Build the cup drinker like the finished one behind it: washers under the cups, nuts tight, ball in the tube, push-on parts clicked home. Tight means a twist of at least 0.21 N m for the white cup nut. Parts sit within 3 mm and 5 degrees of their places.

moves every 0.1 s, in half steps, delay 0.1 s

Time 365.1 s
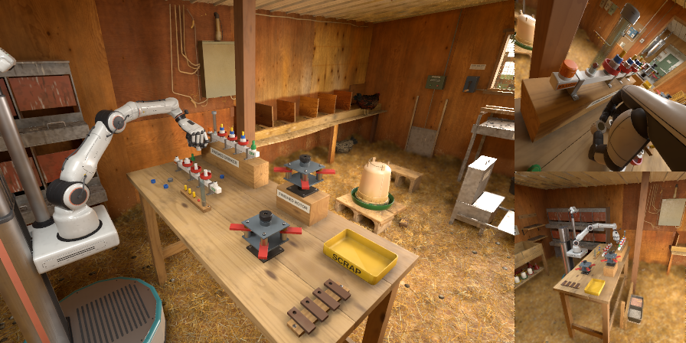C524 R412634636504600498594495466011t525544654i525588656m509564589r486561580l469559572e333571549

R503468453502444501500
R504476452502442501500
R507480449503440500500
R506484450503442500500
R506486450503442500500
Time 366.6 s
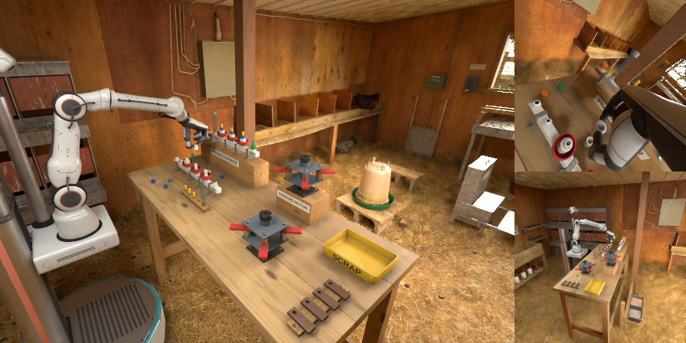C524 R416623604503600503544496590011t525544654i525588656m509564589r486561580l469559572e325547505

R505498457502448504500
R507498456500444503500
R506500453500440503500
R506502453499440504500
R508502454499442504500
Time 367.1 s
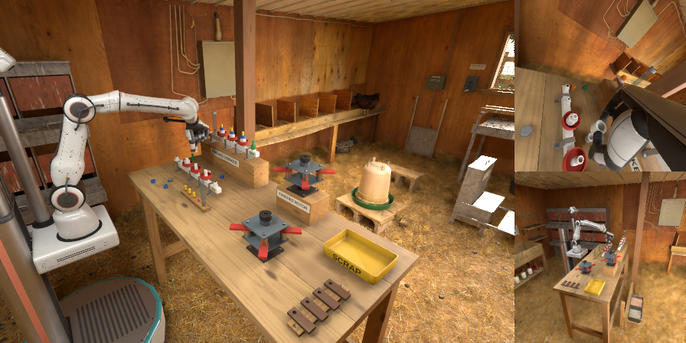C524 R418622592502600505493495600011t525544654i525588656m509564589r486561580l469559572e334549506

R507504456498444503500
R505504462497452505500
R503506471497464505500
R501508481498478503500
R500510490496488502500
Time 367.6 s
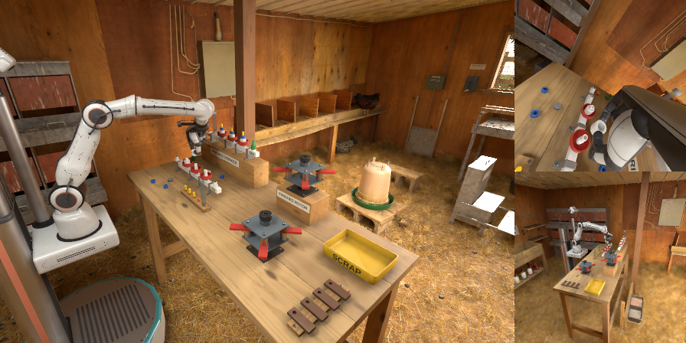C524 R419623582499600505448495586011t525544654i525588656m509564589r486561580l469559572e348556510

R499508494
hold
R498500499499500502500
hold
hold
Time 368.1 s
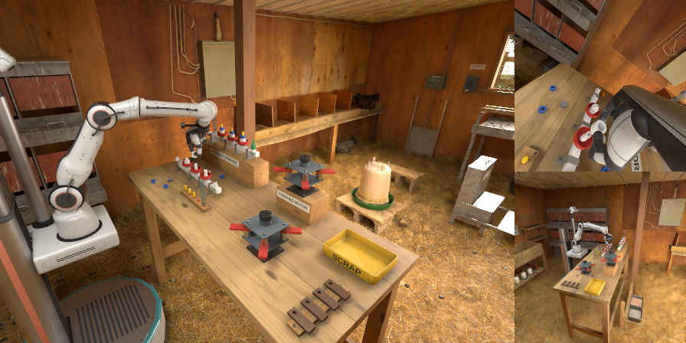C524 R420624580498600504444496583011t525544654i525588656m509564589r486561580l469559572e350557511

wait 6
R496498499
hold
R498498499
hold
R500500497502500501500
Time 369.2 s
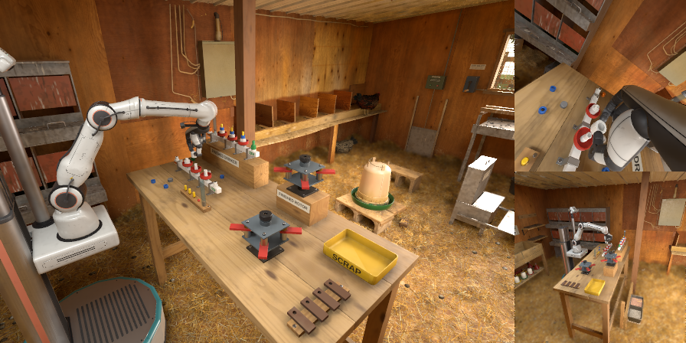C524 R419624581498600503444496583011t525544654i525588656m509564589r486561580l469559572e350557511

R502502497507500505500
R505508496511500508500
R506524495513500509500
R503536495511500508500
R501536498508500503500
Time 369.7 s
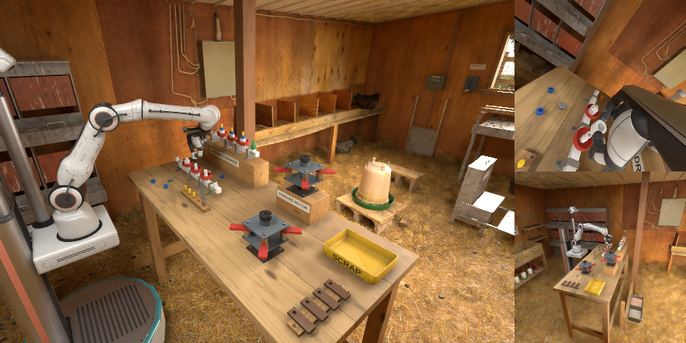C524 R420627581493599510444487582011t525544654i525588656m509564589r486561580l469559572e353559510

R498528499
R497520498
R498512499500500500500
R499506502
R495502504
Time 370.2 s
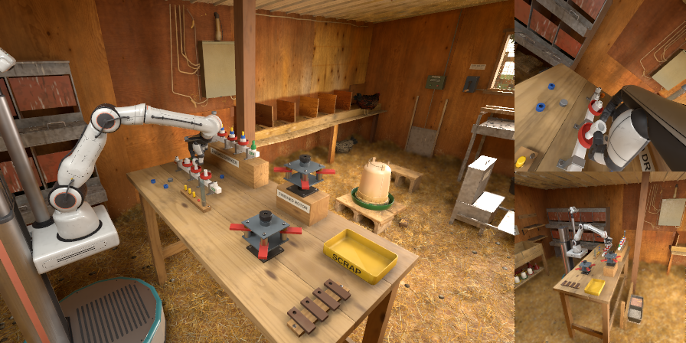C524 R420635581491599513444484582011t525544654i525588656m509564589r486561580l469559572e354560510

R493502503495500497500
R496500502489500492500
R496502502487500491500
R497502500487500491500
hold
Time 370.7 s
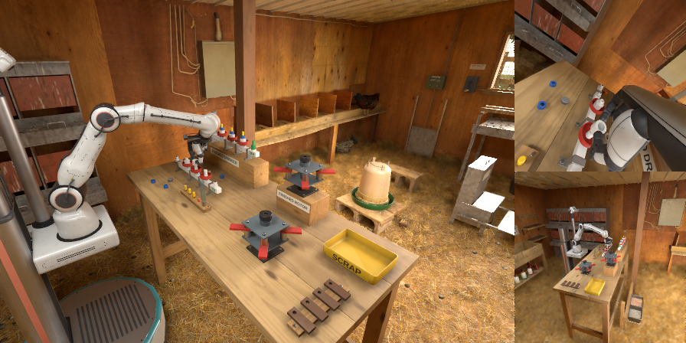C524 R420636581495600507444492582011t525544654i525588656m509564589r486561580l469559572e352559511

R501498498500500497500
hold
R498498499
hold
hold
R498516499
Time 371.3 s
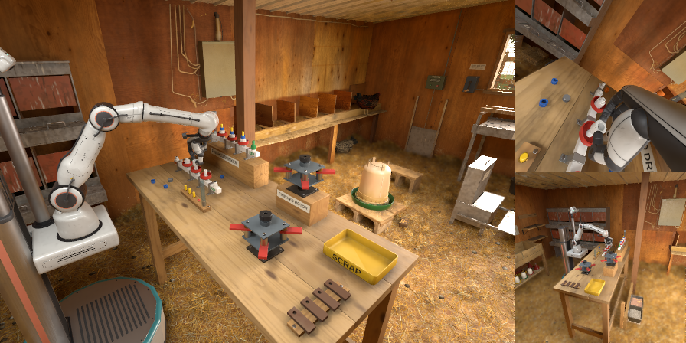C524 R420636581498600504444496583011t525544654i525588656m509564589r486561580l469559572e352558512

R500532497
R500532497
R500520497
R498510499
hold
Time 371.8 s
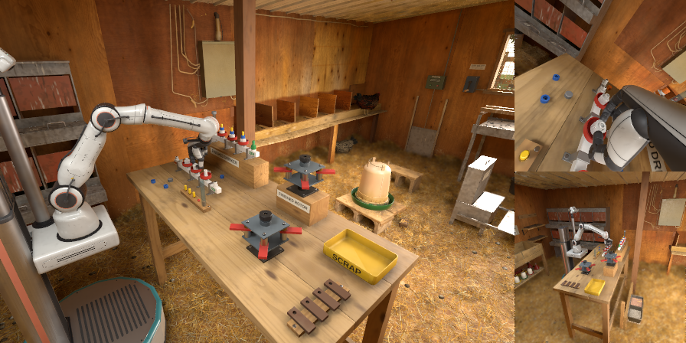C524 R420642581497600504444495583011t525544654i525588656m509564589r486561580l469559572e353559512

hold
R501500498500504500500t500512495i502488495
R500500497500508500500t501516493i503484493
R500500497500522500500t501517493
R501498498500540500500t501518493i503483493
R501498496500550500500
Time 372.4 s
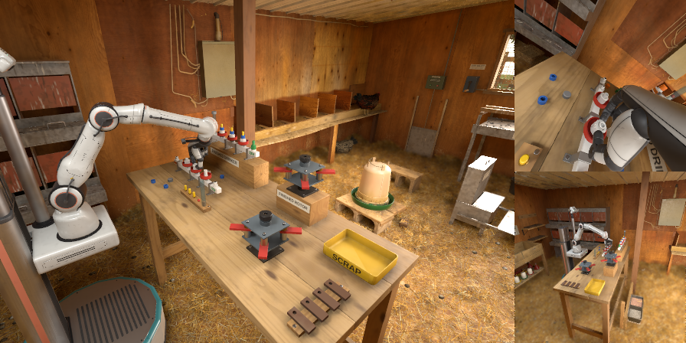C524 R420643581498600504451496587010t525544654i525588656m509564589r486561580l469559572e350558511

R501500496501554498500
R501500496501554498500i503483492
R501500496501554498500
R501500496500548497500
R500500497500542497500
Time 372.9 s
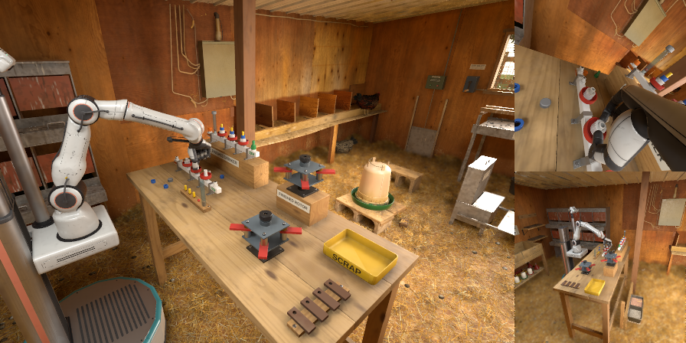C524 R420643581499600504499496600010t525545654i525588656m509564589r486561580l469559572e336550504

R501498498501526498500
hold
hold
R497500500t500514494i502487494
R494498501t500505498i501495498
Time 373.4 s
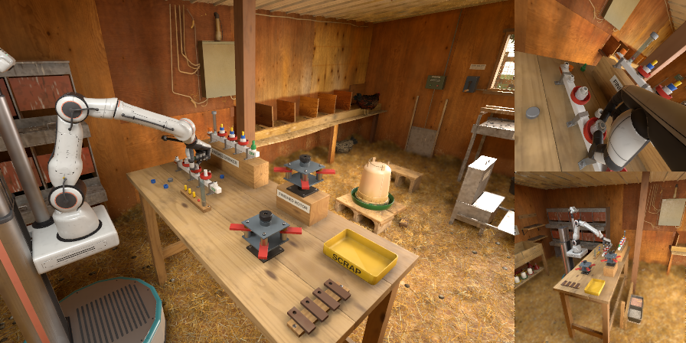C524 R420643580501600505519495598010t525545654i525588656m509564589r486561580l469559572e330548502

Rt500499500i500501500
R496500499
R496498492t501498500i500501500
R497498483t501498500i500502500
R508498479t500497500i500503499
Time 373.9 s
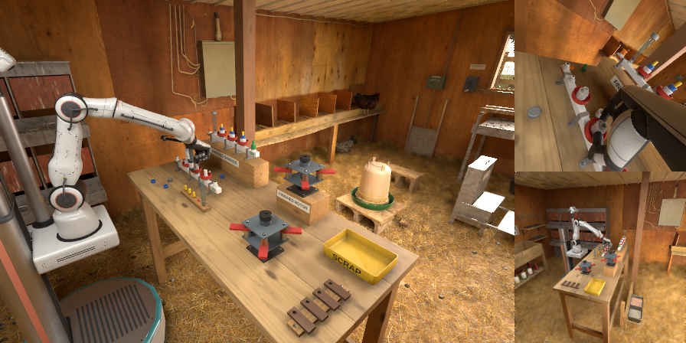C524 R420643580501600505519495598013t525543654i525590657m509564589r486561580l469559572e329547502

R520498475
R520500468
R515498469500498500500i500495498
R514498500500492500500
R521500537500486500500i501493498r501500500l499500500
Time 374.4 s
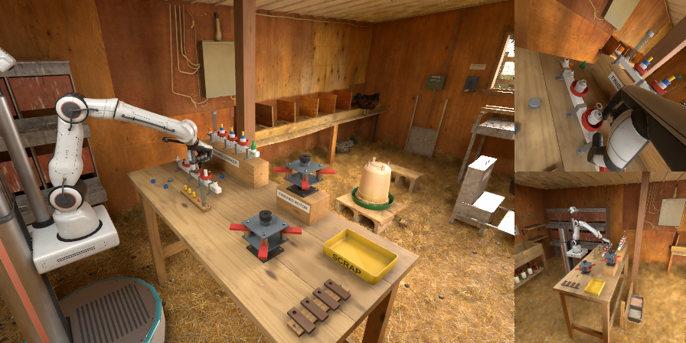C524 R423642574501600505518495598020t525540654i524598657m509564589r486561580l469559572e331548501

R514500556500488500500i500497499m500500501r501500501l499500501
R504498554i500501500m500499507r500500504l500499502
R488496524t499500500i499502501m500497510r499499506l502497507
R479498492m500498511r500495507l501498504
R468498480501502498500i500501501m500500507r500497507l502497505
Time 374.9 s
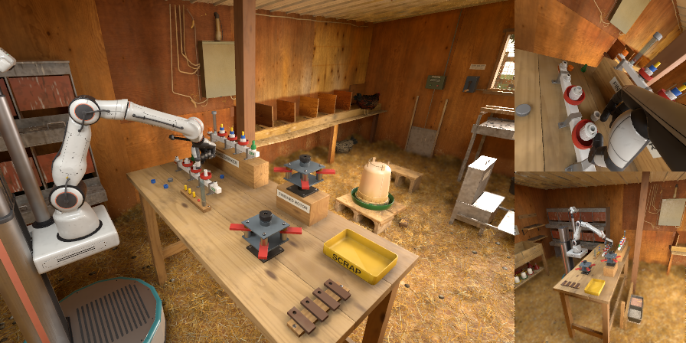C524 R425643585500600504511496599016t523540654i524593656m509562598r486560585l469557577e338551506

R460498484r500498504l501498504
R457498499t504501500r500500503l501499503
R464498514t504502500l500501502
R476498524
R483498525500498500500t502504500l500501501
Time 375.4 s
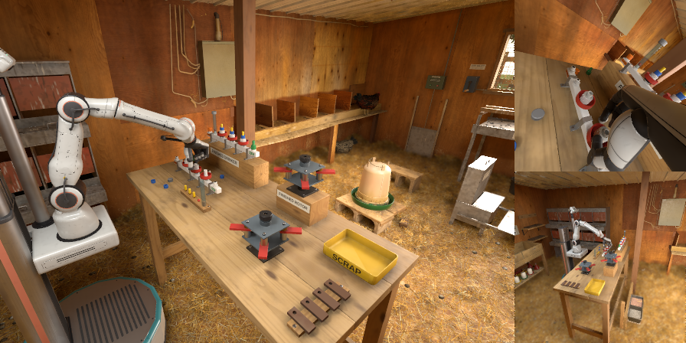C524 R417643583501600504512496599020t524536655i524594657m509562603r486557591l470555581e330548503

R485498494500492500500t501505499
R481496457500486500500t500505499
R486496436502490501500t499501499m500500501r500500501l501500501
R497498442t498499500m500500502r499500502
R510500472l500500502
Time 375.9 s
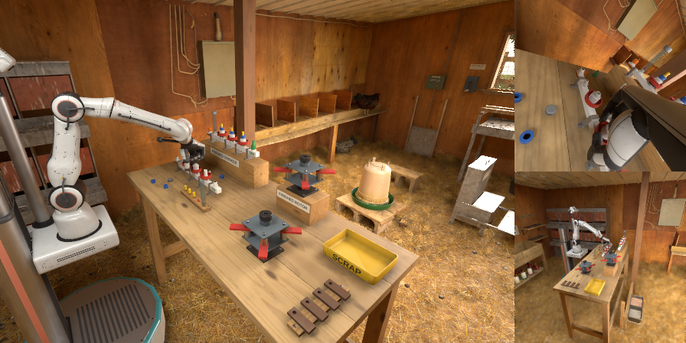C524 R413642577501600505505495600016t526541654i524594657m509562603r486557592l470556583e327547501

R519500504m500500502r500500501
R529500518r500500501l500500501
R536498515
R542498500i499500500
R536498484
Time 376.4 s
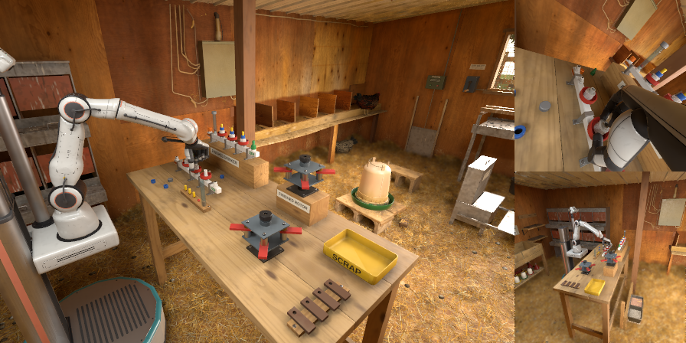C524 R419642579500600504504496600018t525540655i524595657m509562605r486557594l469556585e332548502

R525498471
R515498472500498500500i500496499
R514500500500492500500
R514500539500486500500i501494498
R508500559
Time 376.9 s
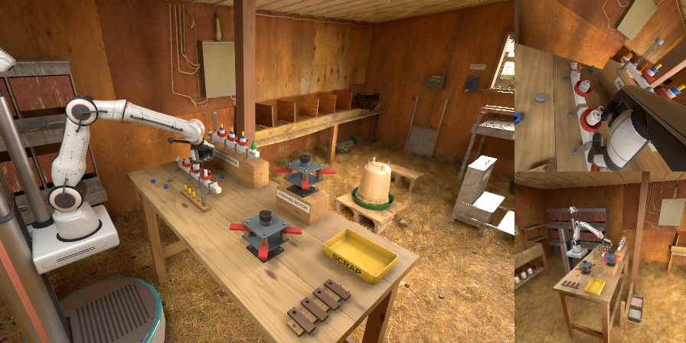C524 R425642577500600504500496600017t524540655i524594657m509562605r486557594l469556585e338550503

R497500554i500500499
R485498521501500498500i500501500
R478496489
R471496475t501499500
R462498478
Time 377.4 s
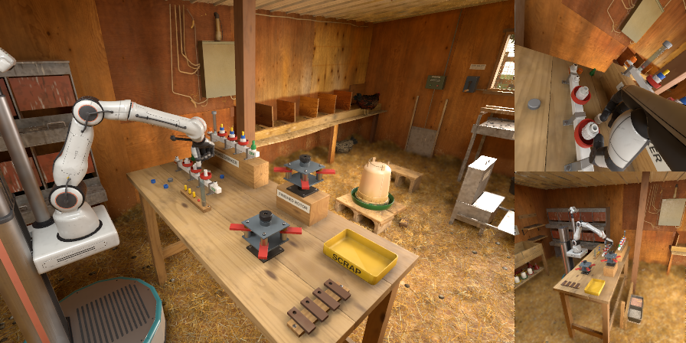C524 R424643584500600504497496600017t522539655i524593656m509562605r486557594l469556585e340552507

R459500493t504501500
R463498508
R471498521t503503499
R480498522500500500500t502505499
R484498491500492500500
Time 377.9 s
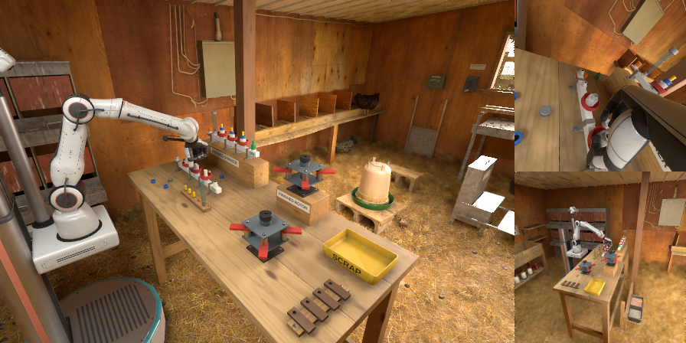C524 R415643584500600504497496600021t525536656i524593656m509562605r486557594l469556585e334549504

R485496455500486500500t499505499
R496496436502490501500t498501499
R505498440t498499500
R514500473
R517500507
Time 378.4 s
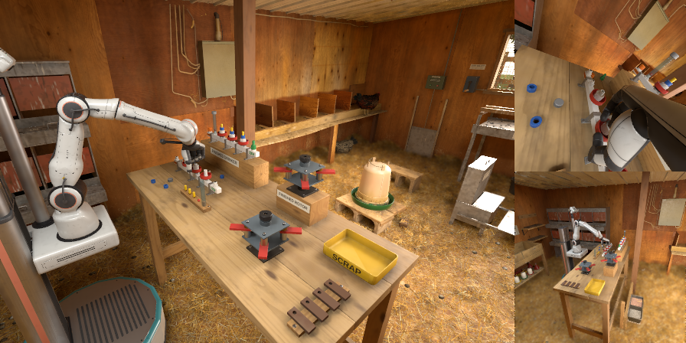C524 R414642575500600505490495599016t524540654i524594656m509562605r486557594l469556585e332548501

R524500522t500499500
R532498517i499501501
R541498504
R537500489
R529498476i500497499
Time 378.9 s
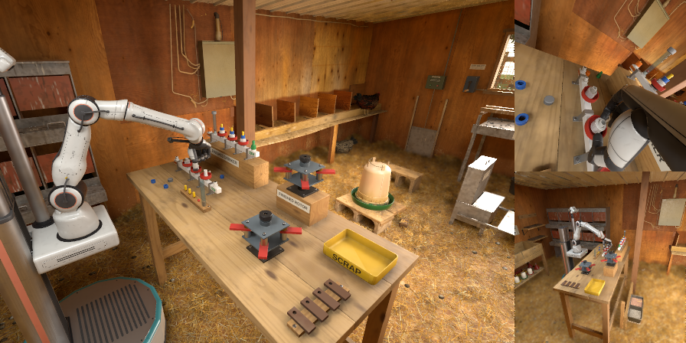C524 R421642579499600504490496599019t524539655i524597657m509562605r486557594l469556585e338551504

R521498473501500498500
R513500502501492498500i501495498
R509500536500486500500i501494498
R505498535500490500500i500497499
Ri500501500
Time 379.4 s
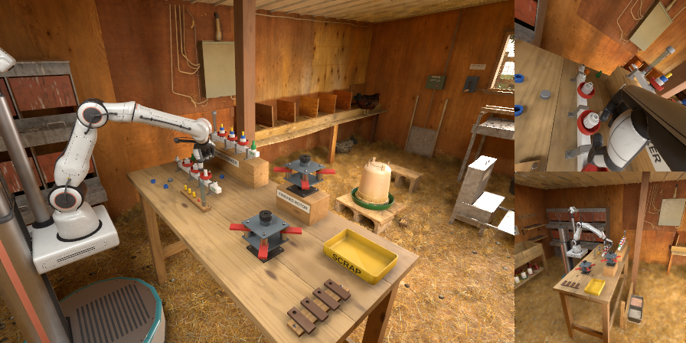C524 R426643581499600504484496599017t524539654i524592656m509562605r486557594l469556585e345554507

hold
R498498496
R498500503
R493500524
R486498541
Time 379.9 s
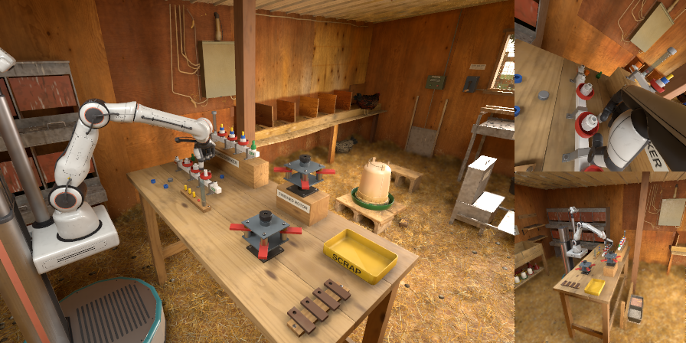C524 R426643582499600505483495598018t524539654i524594656m509562605r486557594l469556585e346554507

R482498519
R480498486
R475496470
R465498473500500500500
R459498489t504502500
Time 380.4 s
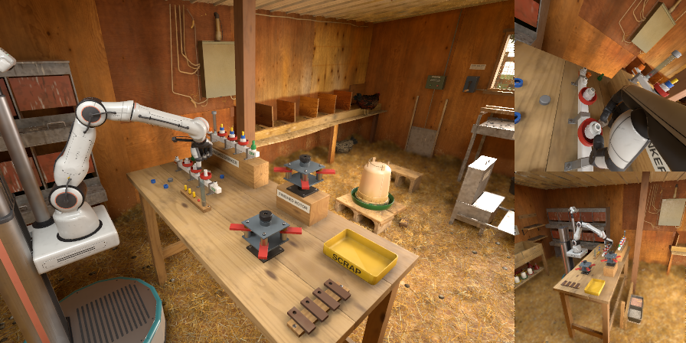C524 R421643583499600505483495598019t522538655i524594656m509562605r486557594l469556585e343553507

R463498504
R469498517
R475498519t502505499
R485498490500492500500
R493498454500486500500t500505498
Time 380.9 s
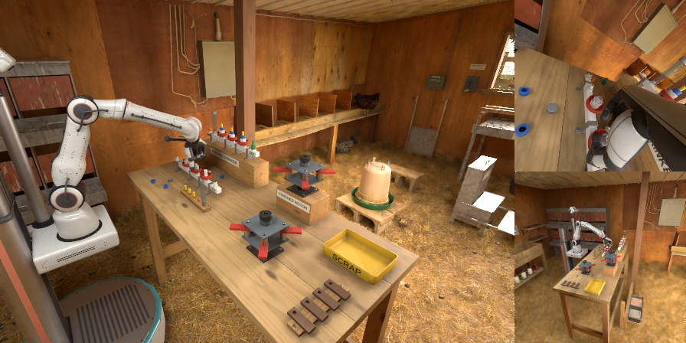C524 R413642585500600504482496598018t526539655i524594656m509562605r486557594l469556585e336550506

R506498436500490500500t499501499
R514498442t498499500
R516498477t498498501
R516500509
R522500525
